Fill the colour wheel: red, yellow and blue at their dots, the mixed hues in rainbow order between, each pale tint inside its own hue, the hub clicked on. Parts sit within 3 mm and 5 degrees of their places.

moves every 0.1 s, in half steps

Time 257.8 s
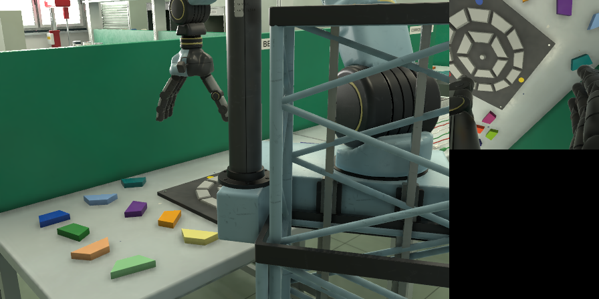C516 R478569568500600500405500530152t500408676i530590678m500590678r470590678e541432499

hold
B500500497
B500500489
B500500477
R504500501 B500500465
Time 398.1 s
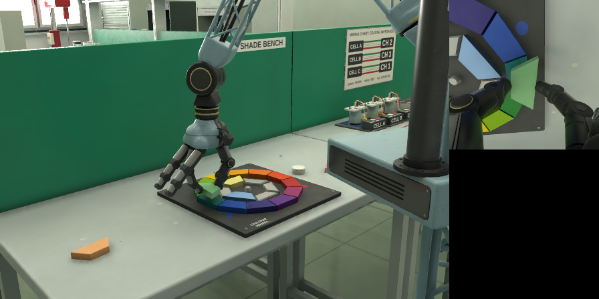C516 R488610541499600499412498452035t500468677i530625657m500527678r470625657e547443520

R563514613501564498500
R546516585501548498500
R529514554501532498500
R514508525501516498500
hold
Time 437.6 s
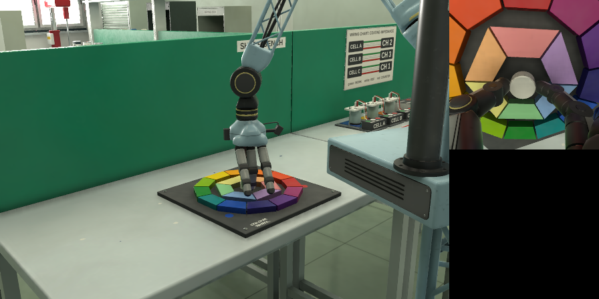C516 R513616559500600498518498402037t500467677i530625657m500527678r470625657e569446549

R502516501
hold
R500502500
R500500500
hold
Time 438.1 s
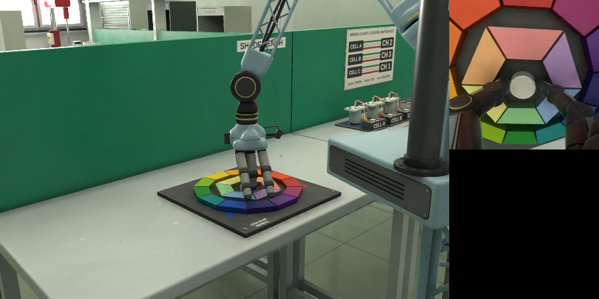C516 R514619559500600498518498402037t500467677i530625657m500527678r470625657e567447550

Rt500490500m500509500
Rt500486499m500508500
Rt500486499m500508500
Rt500489499m500507500
Rt500490500m500503500
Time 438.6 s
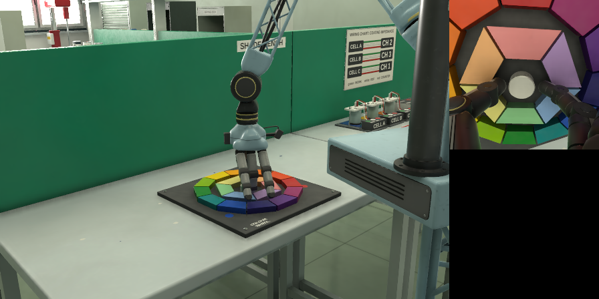C516 R514619559500600498518498402051t500459676i530625657m500533678r470625657e567447550

Rt500491501m500504501
Rt500492502m500505501
Rt500493503m500506502
Rt500494503m500507502
Rt500494503m500507502
Rt500494502
Rt500494501m500506501
Rt500494499m500505500
Rt500494498m500504499
Rt500493496m500503498
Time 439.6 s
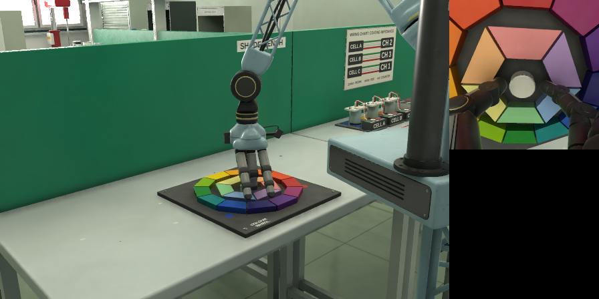C516 R514618559500600498518498402053t500460677i530625657m500536679r470625657e567447550

R502498501t500496498m500501499
R502486501
R500474500t500497502m500498501
R500468497t500501502m500498501
R502472487498500499500t500503502m500499501
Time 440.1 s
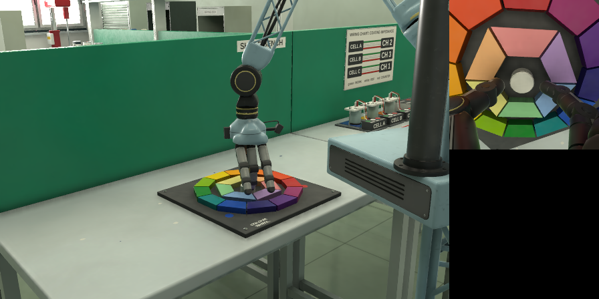C516 R514614559500600498518498402055t500457676i530625657m500535678r470625657e570444548

R504482471494500498500
R507496460491500498500t500502500m500501500
R507506468t500502499
R504510478
R502512491
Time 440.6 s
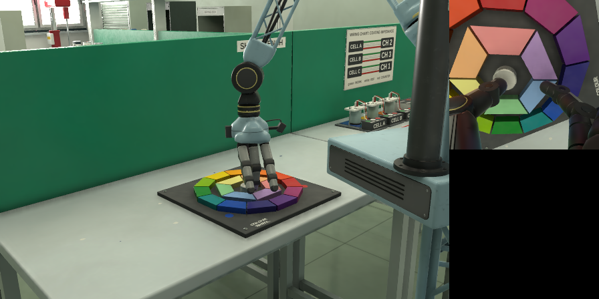C516 R515613551501600494518494402052t500461676i530625657m500536678r470625657e572443547

R501514498
R500512500
R501514498t500499501
Rt500499501
R501508498
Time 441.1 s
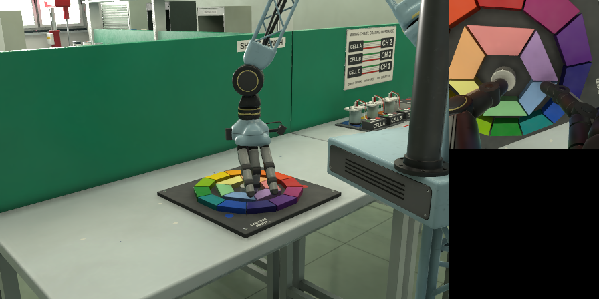C516 R515614551501600495518495402050t500462675i530625657m500536678r470625657e570444547

R501502498
R500496500
R499488504
R499486514
R496490535504500501500
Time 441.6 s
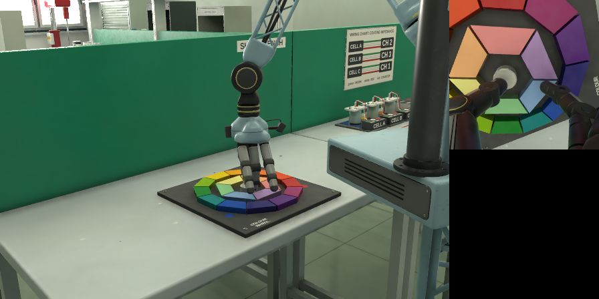C516 R515613551501600494518494402052t500461676i530625657m500536678r470625657e572443547

R494504545507500500500
R493522532
R496534515
R498532506502500501500
R500522500
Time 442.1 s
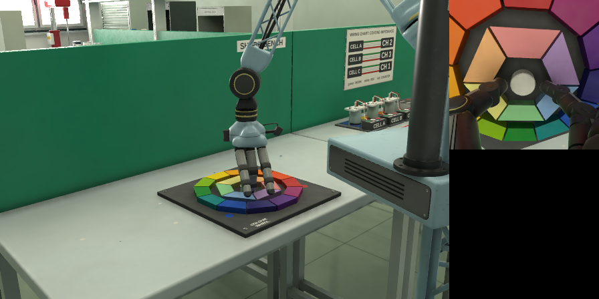C516 R513618559501600497518497402052t500461676i530625657m500536678r470625657e568447550

hold
Rm500501500
Rm500503499
Rm500504499
Rt500506500m500497501
Rt500507500m500497501
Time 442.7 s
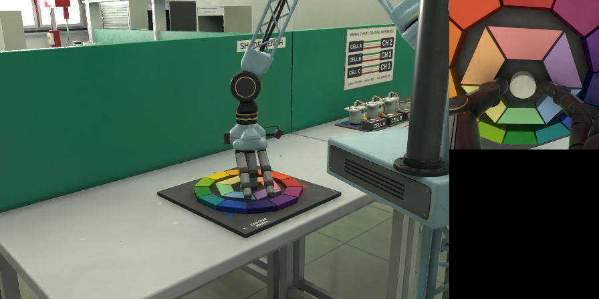C516 R514619559501600498518498402049t500463676i530625657m500535678r470625657e568448550

Rt500507500
Rt500503500
Rt500504499
Rt500504499
Rt500505498
hold
Rt500505498
Rt500505499
hold
Rt500504500
hold
Rt500502500m500496500
hold
Rm500496500
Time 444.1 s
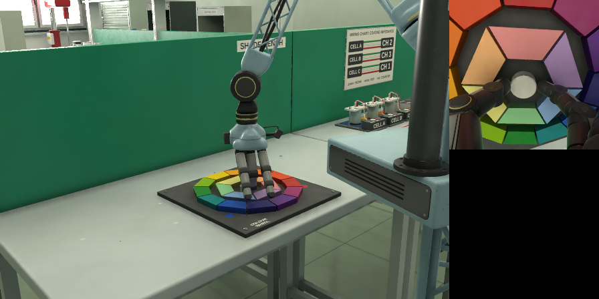C516 R513619559501600498518498402040t500467676i530625657m500531678r470625657e567448550

Rt500502499m500496500
Rm500496500
Rm500496500
Rm500495500
Rm500494499
Rt500504498m500493498
Rt500505498
Rt500506498
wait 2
R500498500
R500494500
R500492500
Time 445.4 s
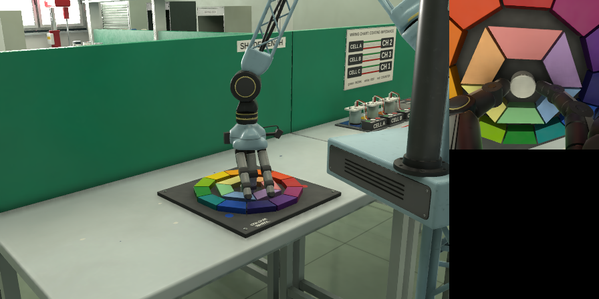C516 R513618559501600498518497402038t500466675i530625657m500528679r470625657e568447550

R500492500
hold
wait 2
Rt500493500m500504500
Rm500503499
Rt500493500m500503499
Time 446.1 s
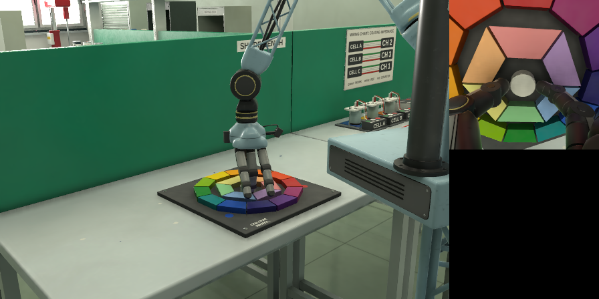C516 R513618559501600498518498402044t500463675i530625657m500530679r470625657e568447550

Rt500497500m500504500
Rt500500501m500505500
Rt500502500m500505500
Rt500502501
Rt500501500
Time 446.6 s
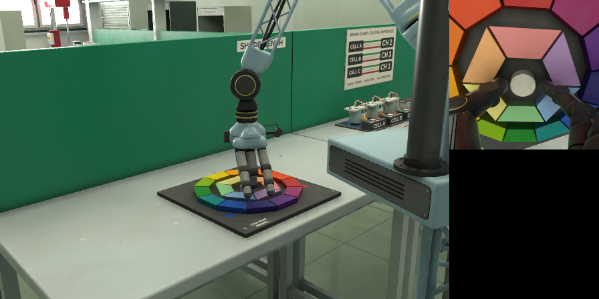C516 R513618559501600498518498402051t500462676i530625657m500536678r470625657e568447550

Rm500501500
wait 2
R503476500t500496500m500503500
R503446500t500493500m500507500
R504410498502500501500t500490500m500510500
R506388495503500500500t500488500m500511500
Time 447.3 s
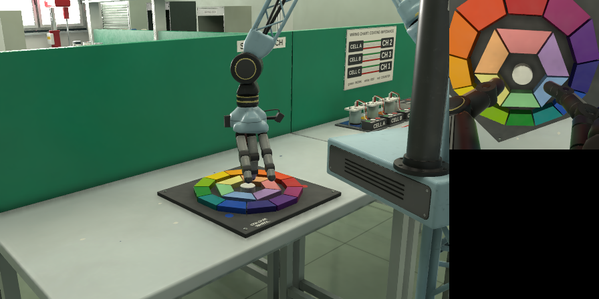C516 R514604559500600499518499402065t500455676i530625657m500543678r470625657e576440546

R509380492503498500500m500509500e570434427
R513386490
R512412491500500500500
R508442496
R504472498
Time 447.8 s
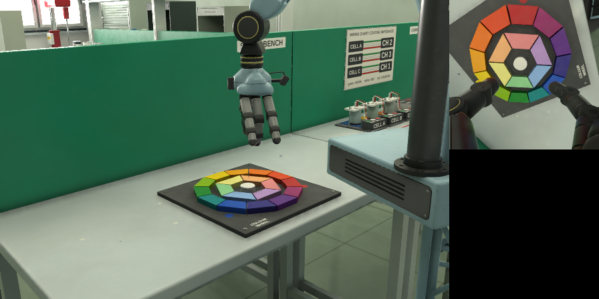C516 R516580557499600500518500402079t500448676i530625657m500550678r470625657e591427529

hold
hold
hold
hold
hold
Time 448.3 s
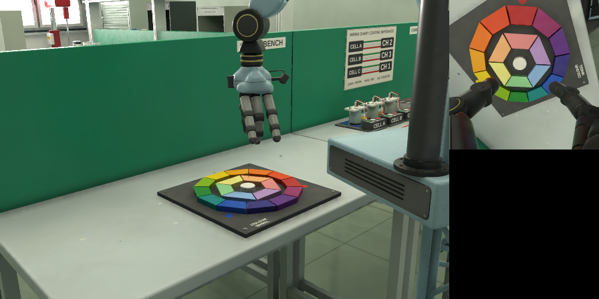C516 R516580557500600500518500402079t500448676i530625657m500550678r470625657e591427528

hold
hold
hold
hold
hold
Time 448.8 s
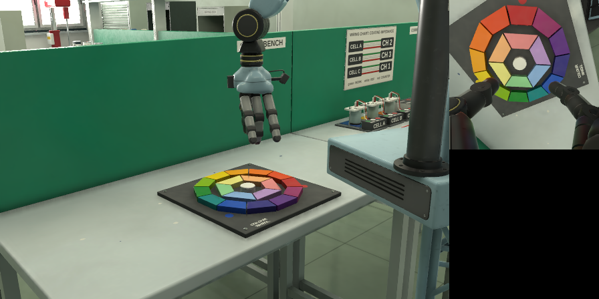C516 R516580557500600500518500402079t500448676i530625657m500550678r470625657e591427528

done
